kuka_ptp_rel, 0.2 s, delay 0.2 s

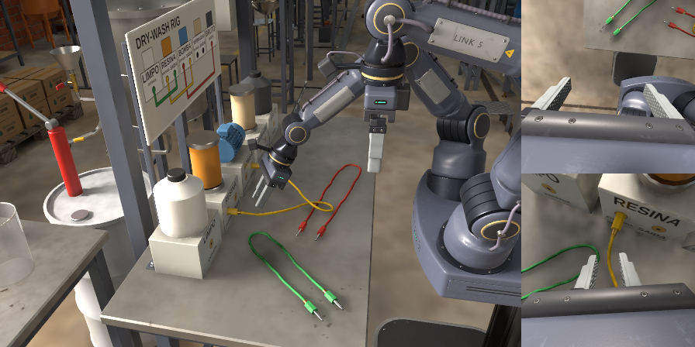R joints -44 57 -29 83 12 25 -9, 595 52 938, 43 20 -88, 42 -91 0, 32. L joints 7 -9 10 83 -19 106 -2, 308 323 1259, 0 0 -100, 0 -100 0, 110. Torso joints 530. Base. Camera 329 1026 1623, 22 -83 -51, -97 -23 -5

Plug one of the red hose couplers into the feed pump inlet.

R: PTP_REL {A1 4.64, A2 -2.56, A3 5.91, A4 3.59, A5 -1.84, A6 -1.40, A7 -8.26}
